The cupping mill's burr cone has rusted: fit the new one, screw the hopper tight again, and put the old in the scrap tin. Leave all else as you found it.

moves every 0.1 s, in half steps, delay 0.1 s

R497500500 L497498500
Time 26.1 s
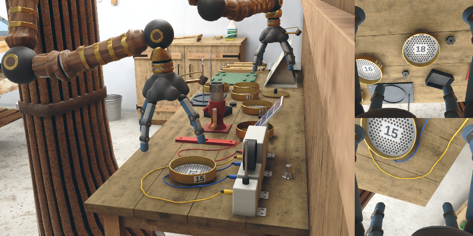C517 R491599520507600500436505423195t500390679i609500679m500609679r391500679e384548534 L611586713505600498543496410196t500610679i610500679m500390679r390500679e531515644

Le494510509
Le483528523
Le476538533
Le476538535
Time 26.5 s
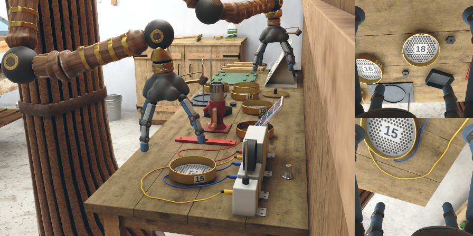C517 R491599520507600501436505423195t500390679i609500679m500609679r391500679e384548534 L611586713504600499543497410196t500610679i610500679m500390679r390500679e528521648

L499498501e477536537
R497498500 Le479534538
Le479530538
Le479526538
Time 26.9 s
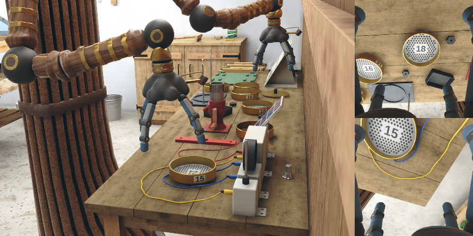C517 R491599520507600500436505423195t500390679i609500679m500609679r391500679e385549534 L611586713504600499543497410196t500610679i610500679m500390679r390500679e524527654

Le482524538
Le482522538
Le485520538
Le486516537
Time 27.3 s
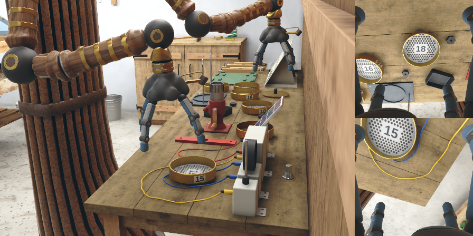C517 R491599520507600501436505423195t500390679i609500679m500609679r391500679e385549534 L611586713504600499543497410196t500610679i610500679m500390679r390500679e518534665

Le486514537
Le486512537
Le487512535
Le489510534
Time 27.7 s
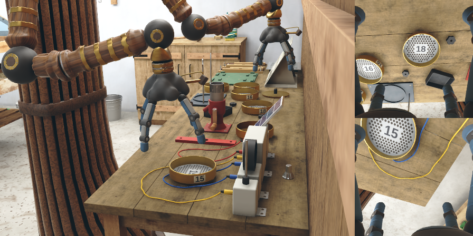C517 R491599520507600501436505423195t500390679i609500679m500609679r391500679e385548534 L611586713504600499543497410196t500610679i610500679m500390679r390500679e514537673

Le492508534
Le492506534
Le492506534
hold
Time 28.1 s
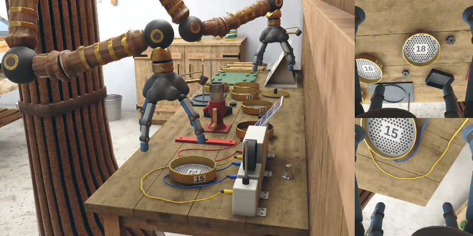C517 R491599520507600501436505423195t500390679i609500679m500609679r391500679e385548534 L611586713504600499543497410196t500610679i610500679m500390679r390500679e512539681

hold
hold
R500496508500500497500t500505500i495500500m500495500r505500500 L486496506503500494500
R504494521500500494500t500511500i489500500m500489500r511500500 L469492514506500489500
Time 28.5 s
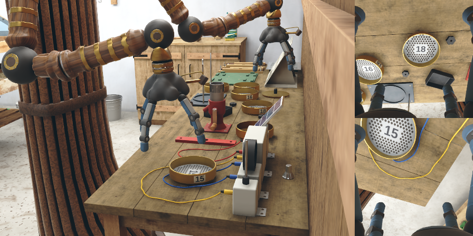C517 R492599521508600501436505423195t500392679i608500679m500608679r392500679e384549535 L611586714506600499543497410196t500610679i610500679m500390679r390500679e510540681

R510488541499500490500t500511500i489500500m500489500r511500500 L445490527507500482500
R514482559497500486500t500509500i489500500m500489500r511500500e493504516 L425490538511500475500
R519480569499500484500t500506500i489500500m500489500r511500500e490502510 L412490546514498472500
R520480573499498484500t500505500i489500500m500489500r511500500e493502510 L408492547514498472500
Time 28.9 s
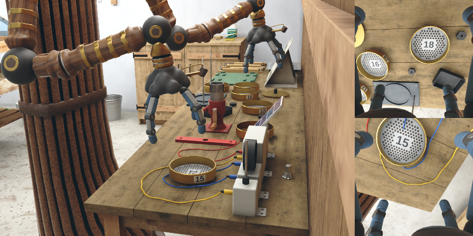C517 R495596531516599499437509423172t500404679i595500679m500595679r405500679e383550537 L599584721521598506543497410196t500610679i610500679m500390679r390500679e495548682

R523480573497498483500t500505500i489500500m500489500r511500500e494502511 L410496546513500476500
R524480575499500482500t500507500i489500500m500489500r511500500e496502510 L418498543511500480500
R526482576500500483500t500508500i489500500m500489500r511500500e500504511 L439500533508500486500
R526482576500498486500t500509500i489500500m500489500r511500500e507506513 L462502521506500491500
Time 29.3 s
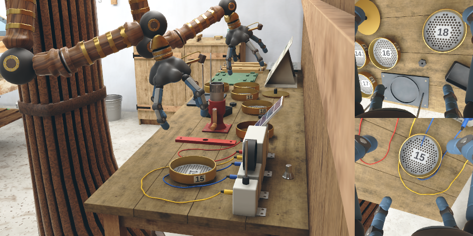C517 R501592547528596497439516423150t500412679i581500679m500581679r419500679e381550539 L581583730538591515542497409196t500610679i610500679m500390679r390500679e467555683

R526480576500498486500t500509500i489500500m500489500r511500500e513506516 L482500510
R523480576501498487500t500509500i489500500m500489500r511500500
R524478578504498490500t500509500i488500500m500488500r512500500e517516551
R524478575504498493500t500509500i488500500m500488500r512500500
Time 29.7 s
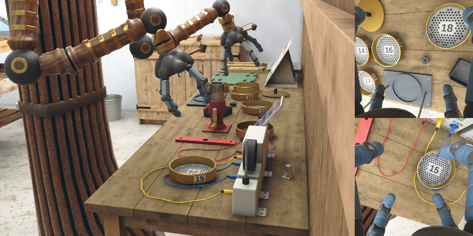C517 R508587567538592499442523422123t500424679i567500679m500567679r433500679e384552547 L578583732540590516542498409196t500610679i610500679m500390679r390500679e459556684

R524478575504500493500t500509500i488500500m500488500r512500500
R523480576506498494500t500511500i487500500m500487500r513500500
R524480575506498497500t500512500i488500500m500488500r512500500
R526478573507498499500t500512500i494500500m500494500r506500500
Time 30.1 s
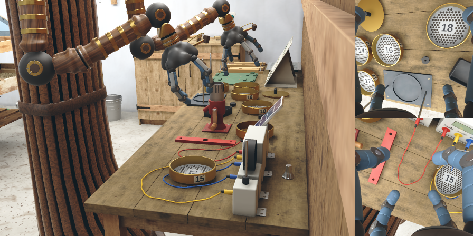C517 R514582584541591503443528422095t500437679i552500679m500552679r448500679e391555558 L578583732540590516542498409196t500610679i610500679m500390679r390500679e459556684

R524478575507498499500t500513500i496500500m500496500r504500500
R524480575506498500500t500503499i496500499m500496499r505500499
R524482575506498503500t500508498i486500496m500486496r514500496
R526484576504498504500t500505500i499500500m500499500r500500499
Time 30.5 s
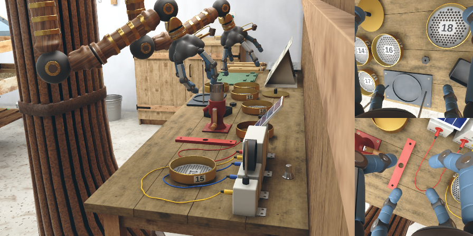C517 R520578601540591508444531423078t500447678i545500678m500545678r456500678e400556572 L578583732540590516542498409196t500610679i610500679m500390679r390500679e459556684

R527484575503498506500t500507499i494500498m500494498r505500498
R526486576501498507500t500501501i507500502m500507502r493500502
R526490576501498510500i505500501m500505501
R526492576500500511500
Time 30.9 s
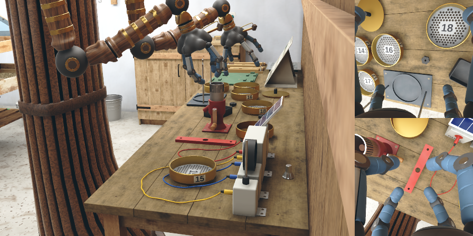C517 R526576617535593509444529422071t500453679i544500678m500544678r456500678e408555585 L578583732540590516542498409196t500610679i610500679m500390679r390500679e459556684

R527492578499500513500
R526492579497498514500
R527494578497498514500
R527496578497500514500e555454586
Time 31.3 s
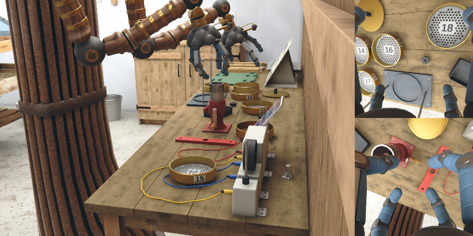C517 R532575635525597508442522422076t500452679i547500679m500547679r453500679e420549604 L578583732540590516542498409196t500610679i610500679m500390679r390500679e459556684

R526498576496500518500e557446588
R524502575494498520500e561444575
R520510554494500520500
R513518532493500518500
